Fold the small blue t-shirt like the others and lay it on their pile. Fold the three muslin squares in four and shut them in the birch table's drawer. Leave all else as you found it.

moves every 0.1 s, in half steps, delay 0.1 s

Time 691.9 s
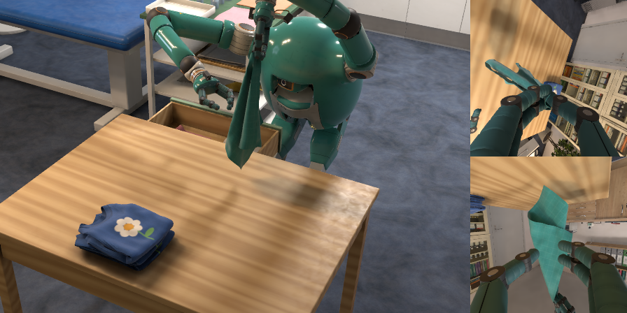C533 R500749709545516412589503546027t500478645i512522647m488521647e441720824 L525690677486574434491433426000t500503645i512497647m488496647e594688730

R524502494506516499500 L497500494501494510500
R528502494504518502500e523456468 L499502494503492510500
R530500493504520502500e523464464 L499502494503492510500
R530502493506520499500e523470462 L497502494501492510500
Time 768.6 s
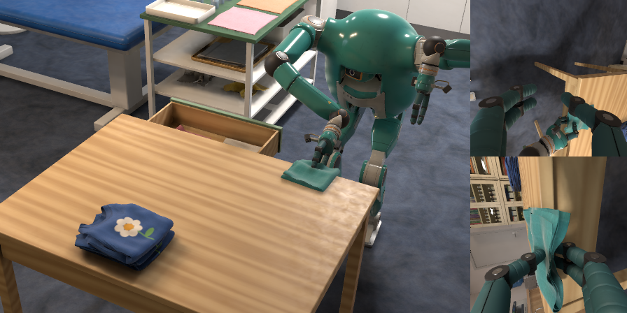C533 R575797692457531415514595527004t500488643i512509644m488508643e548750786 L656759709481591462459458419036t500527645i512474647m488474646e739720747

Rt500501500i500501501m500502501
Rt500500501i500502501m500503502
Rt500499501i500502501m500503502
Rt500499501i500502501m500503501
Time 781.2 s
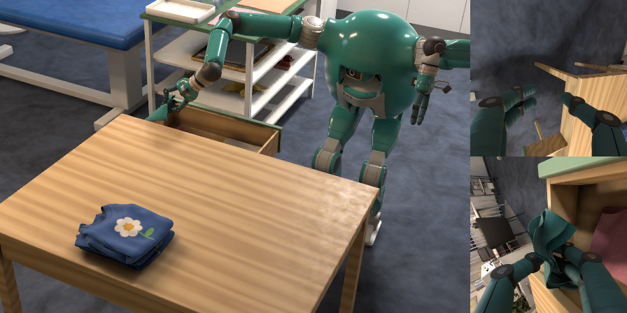C533 R449794787428567517561573469000t500492643i512507646m488506645e506737846 L656759709481591462459458419036t500527645i512474647m488474646e739720747

R527516482508504505500
R527520484506504505500
R525522484506504505500
R521522486506504505500
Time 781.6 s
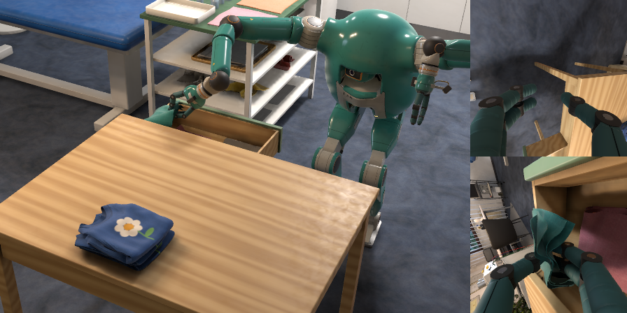C533 R455798783426563523557577471000t500492643i512507646m488506645e507739839 L656759708481591462459458419036t500527645i512474647m488474646e739720747

R517522487506504505500
R517524487504502506500e508508471
R517524489504502506500
R517524489504502506500
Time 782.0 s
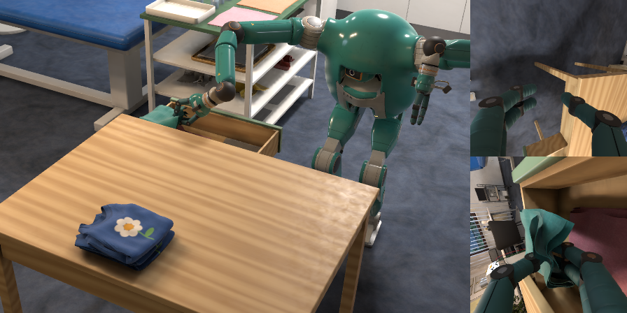C533 R459803780424559527553580473000t500492643i512507646m488506645e508742832 L656759709481591462459458419036t500527645i512474647m488474646e739720747

R517526489504504504500
R517524487504504504500
R519522486506504505500
R521520488506504505500
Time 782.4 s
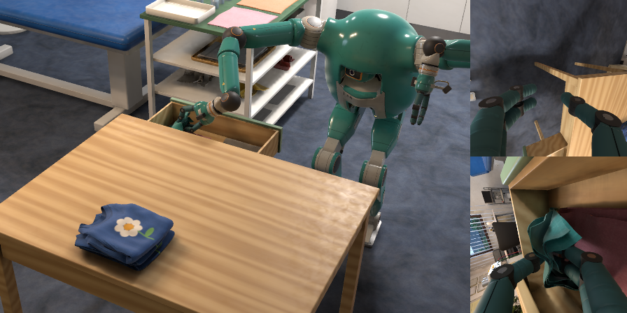C533 R462808778423556531550583474000t500492643i512507645m488506645e511746826 L656759709481591462459458419036t500527645i512474647m488474646e739720747

R521516486504504504500
R521514486504504504500
R523512486
R523508488504502504500
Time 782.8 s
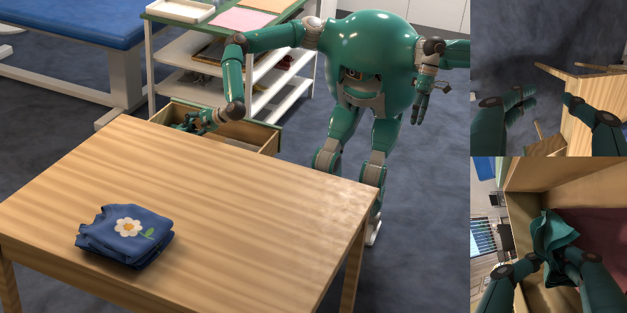C533 R467812775422552536546585476000t500492643i512507645m488506645e513749820 L656759709481591462459458419036t500527645i512474647m488474646e739720747

R521504488
R521504488502504502500
R521504488502504502500
R519502488
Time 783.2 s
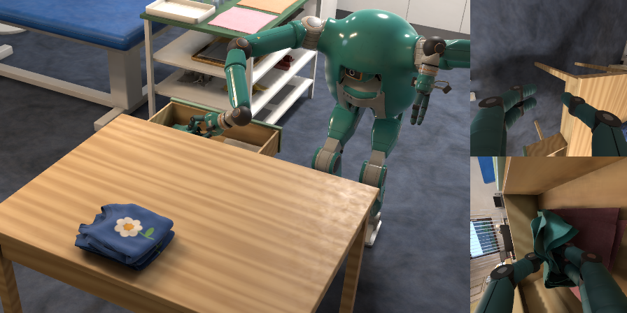C533 R471813772422550538544587477000t500492643i512507645m488506645e516751816 L656759709481591462459458419036t500527645i512474647m488474646e739720747

R515500491
R509500493502502500500
R506500497
R502500500500500500500
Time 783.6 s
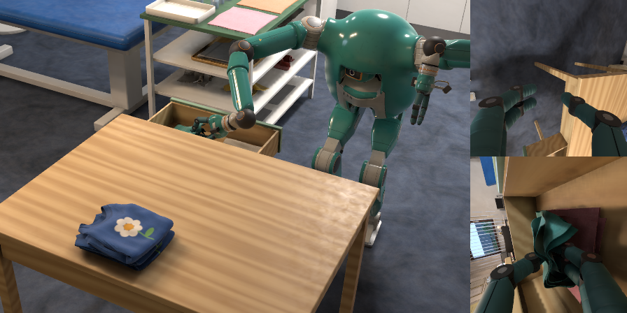C533 R474813771422549539544587478000t500492643i512507645m488506645e517752814 L656759709481591462459458419036t500527645i512474647m488474646e739720747

hold
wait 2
R498500500
R498498500
R496496502t500506498i500495498m500496499
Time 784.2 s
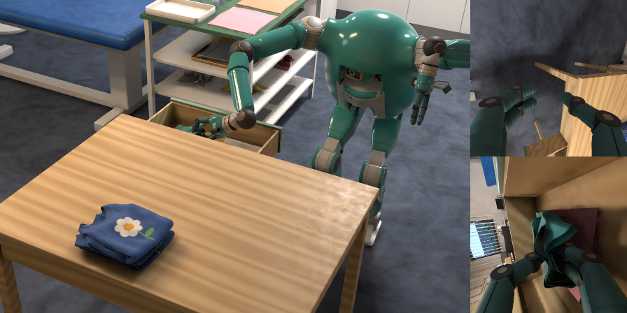C533 R474813771422549539544587478000t500492643i512507645m488506645e517752814 L656759709481591462459458419036t500527645i512474647m488474646e739720747

Rt500498501i500502500m500503501
R498496500t500492502i500508501m500509502
R500496500
R500496500t500489501i500511501m500511501
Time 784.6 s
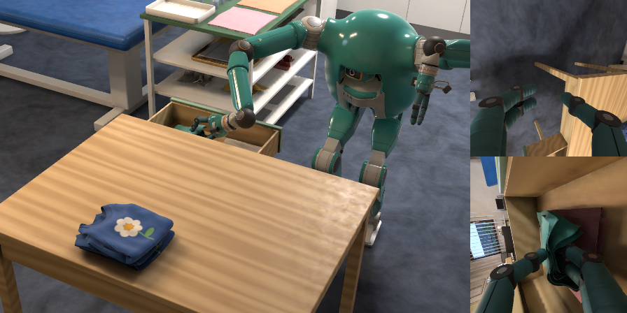C533 R474812771422549539544587478007t500487645i512512646m488512646e516752815 L656759709481591462459458419036t500527645i512474647m488474646e739720747

R500496500t500496500i500504500m500504500
R504498498t500496500i500505500m500505500
R510498495t500498500
R519498490i500502500m500502500
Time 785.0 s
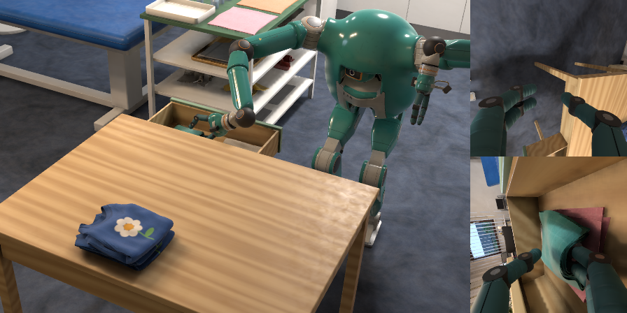C533 R474811771422549539544587478022t500480645i512519647m488519647e517751815 L656759709481591462459458419036t500527645i512474647m488474646e739720747

R527498486i500501500m500501500
R531500483t500499500
R533500483e514500477
R533498483e514496479
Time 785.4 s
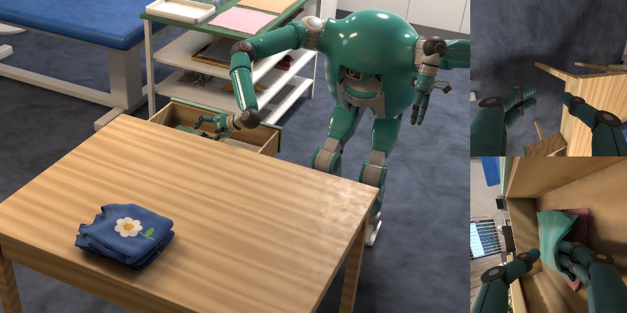C533 R480811768422549539544587478025t500479645i512520647m488520647e519752811 L656759709481591462459458419036t500527645i512474647m488474646e739720747

R531494485t500499500i500501500m500501500
R525488488497500494500
R519478492493500487500t500498500i500502500m500502500
R516458495488500481500m500502500
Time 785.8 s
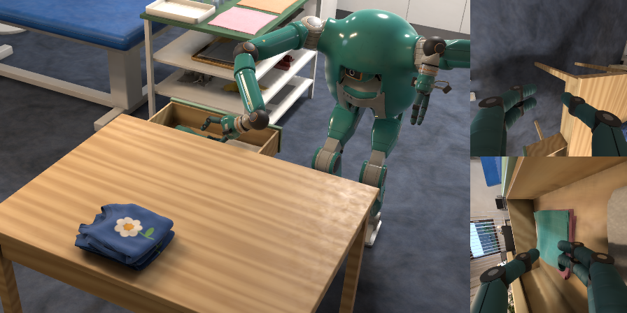C533 R486809765424552539546585477026t500478645i512521647m488521647e520749810 L656759708481591462459458419036t500527645i512474647m488474646e739720747

R512444497488498477500t500498500i500502500m500502500e484442525
R506442501492490479500e483438532
R502450502496480480500m500501500
R498456504496474482500t500499500i500501500
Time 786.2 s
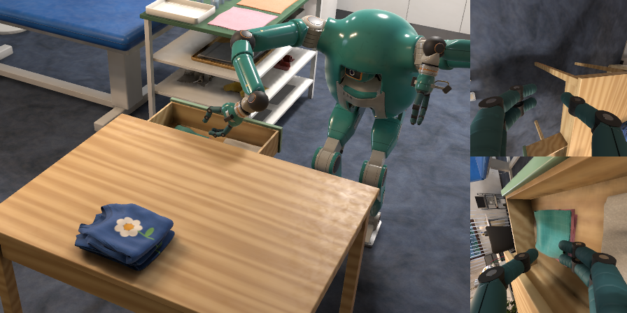C533 R489800764430564532558577473030t500476645i512523647m488523647e517740815 L656759709481591462459458419036t500527645i512474647m488474646e739720747

R496456502497470484500t500499500i500501500m500501500
R494458504499470484500i500501500
R494458504499470484500t500499500i500501500m500502500
R491460507499470484500i500501500
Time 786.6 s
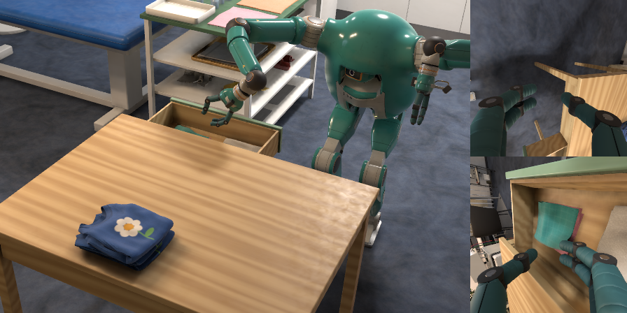C533 R488789765434574514573567487032t500475645i512524647m488524647e511732829 L656759709481591462459458419036t500527645i512474647m488474646e739720747

R489460507497470484500t500499500i500501500
R485462509497472484500t500499500i500501500
R483466509499472484500
R483474508499476486500
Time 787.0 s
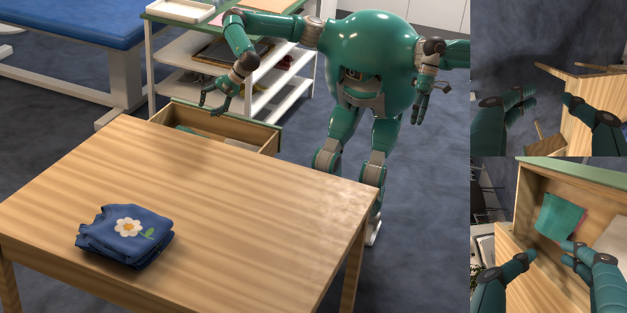C533 R486782766441581500581559501034t500474646i512525647m488525647e509729838 L656759709481591462459458419036t500527645i512474647m488474646e739720747

R487482507497484490500
R492490505498492496500
hold
hold
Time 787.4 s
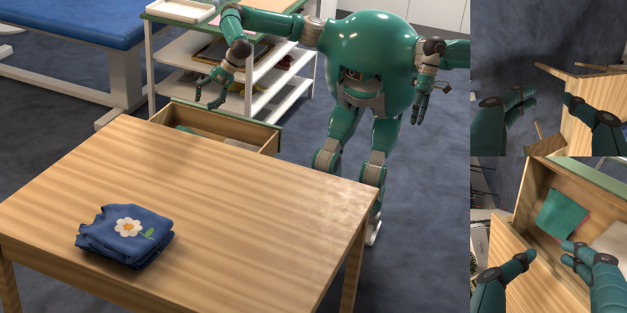C533 R483778767447584492584554511035t500473646i512525647m488525647e508728845 L656759709481591462459458419036t500527645i512474647m488474646e739720747

hold
R505502508502494498500
R511502517504486496500
R518500529504476496500
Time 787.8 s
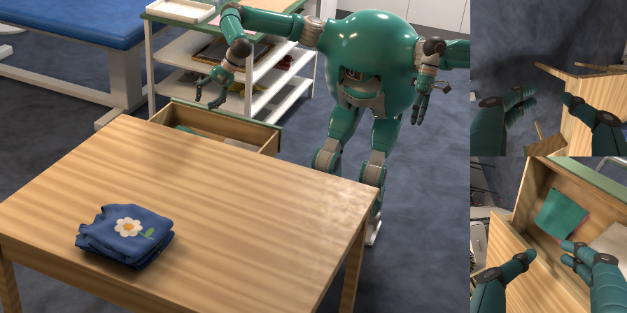C533 R484778768449585490584552516035t500473646i512525647m488525647e507728848 L656759708481591462459458419036t500527645i512474647m488474646e739720747

R525500534503470494500
R525502538503468494500
R525502538503468494500t500501500i500499500m500499500
R525502538503468492500
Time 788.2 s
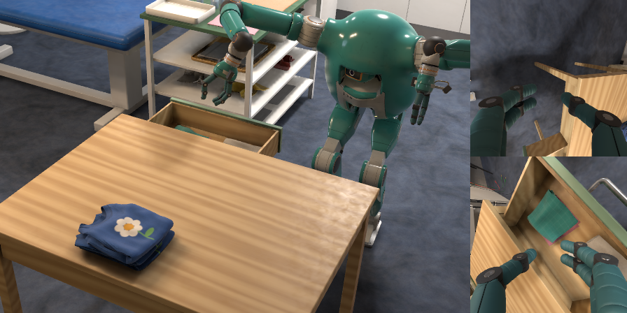C533 R490778776455587481579549536035t500473646i512525647m488525647e507727860 L656759709481591462459458419036t500527645i512474647m488474646e739720747

R525502538503468492500m500498500
R523502540503468494500m500499500
R523502540503468494500
R523504540505468492500
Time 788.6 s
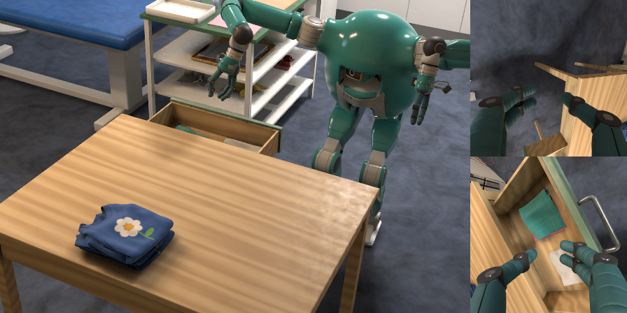C533 R496778784464590474570544556033t500474646i512525647m488524647e508727873 L656759709481591462459458419036t500527645i512474647m488474646e739720747

R523504538503468494500t500501500i500499500
R523508540502470496500
R524514542500474498500
R524524542498478500500
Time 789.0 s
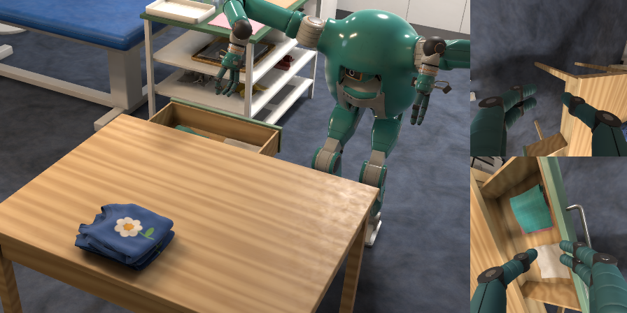C533 R501780793473591468557542570032t500475645i512524647m488524647e512727885 L656759709481591462459458419036t500527645i512474647m488474646e739720747

R524534542496478502500m500499500e523510560
R524544542494478503500e527510560
R522546540494480503500
R517542535496484502500
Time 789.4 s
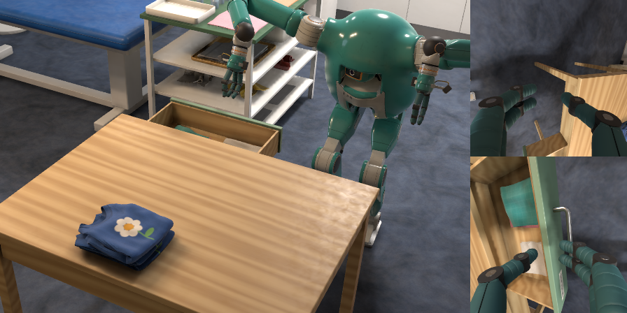C533 R506789802477589461545545577031t500475645i512524647m488523647e518728898 L656759709481591462459458419036t500527645i512474647m488474646e739720747

R514530523498488500500
R507516513500492500500
R503506506500498500500
R500500500
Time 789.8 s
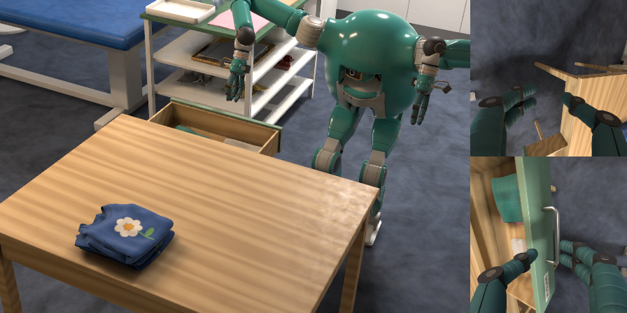C533 R508793805478588459540547579031t500475645i512524647m488523647e520728902 L656759709481591462459458419036t500527645i512474647m488474646e739720747

hold
hold
hold
R500510502494500503500
R500522504487500507500
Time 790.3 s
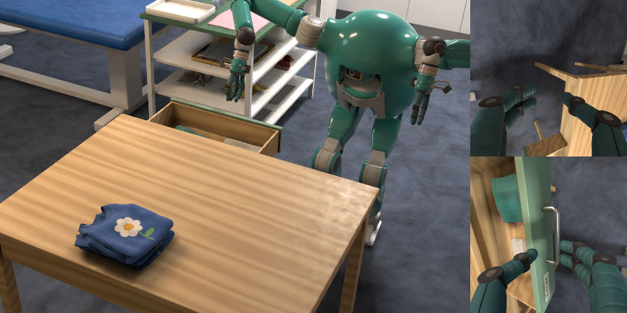C533 R508793805478588458540547579031t500475645i512524647m488523647e521728902 L656759709481591462459458419036t500527645i512474647m488474646e739720747

R501534508477500512500
R503540508473500514500e523514536
R503532508475500512500e521542538
R501522506481500510500e522572544
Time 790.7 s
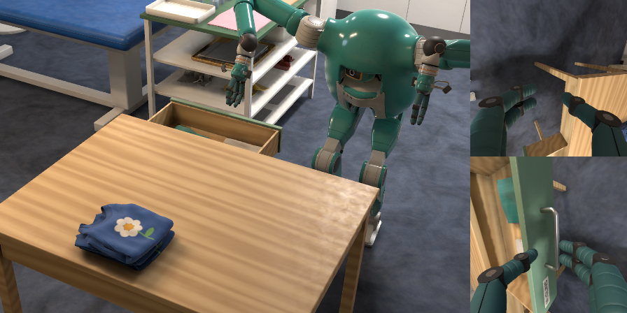C533 R508800806471578445535562570031t500475645i512524647m488523647e525732910 L656759709481591462459458419036t500527645i512474647m488474646e739719747

R499518506483500509500e534610551
R502524502481500510500e538610541
R504530498477500512500e528558528
R504530500475498512500t500501500i500499500e517506515
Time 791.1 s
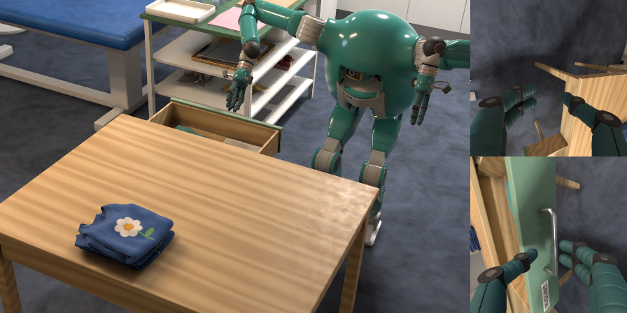C533 R508804806466567434530574559031t500475645i512524647m488523647e532751918 L656759709481591462459458419036t500527645i512474647m488474646e739720747

R502528502477498512500e509494509
R498524502483500509500e496488496
R494520495490500505500e465456469
R493516485m500499500e445440444
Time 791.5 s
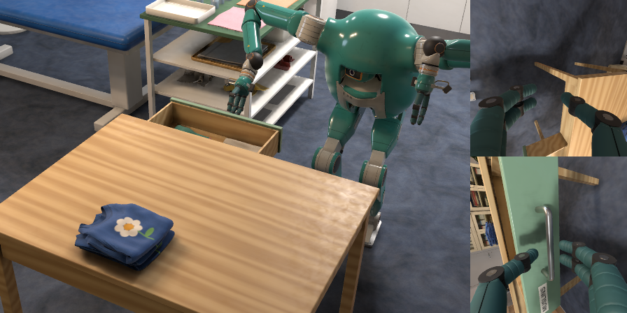C533 R508810806461554425524584548030t500476645i512523647m488523647e530746916 L656759709481591462459458419036t500527645i512474647m488474646e739720747

R492514475498500500500e447458442
R490512473498500500500e458476449
R490508479e471486462
R491504485e480486472
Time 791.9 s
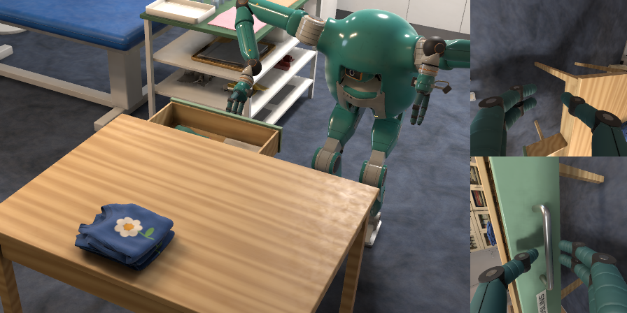C533 R506813801462553424524585547029t500476645i512523647m488522647e520739905 L656759709481591462459458419036t500527645i512474647m488474646e739720747

R495500492e491494485
hold
hold
hold
